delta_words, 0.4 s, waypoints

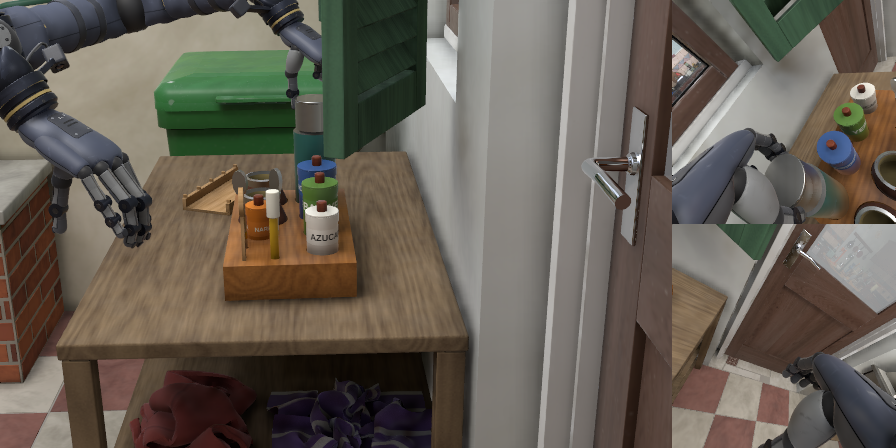R -268 361 975, 0 100 0, 96 0 -28, 87, tips 16 -4 125, 21 97 125, 4 98 125, -12 98 121, -28 98 106. L -41 363 1565, 0 100 1, -88 0 48, 57, tips 15 -10 124, 24 -82 125, 6 -81 125, -10 -43 56, -22 -41 51. Base. Camera 1321, -1 35 94, 100 1 0

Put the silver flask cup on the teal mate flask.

R tipaway 0 open 1t500500500m500501500r500500500l500501500 L down 9 close 15t504453486i498525495m500523492r500500500l500500499 B500500500
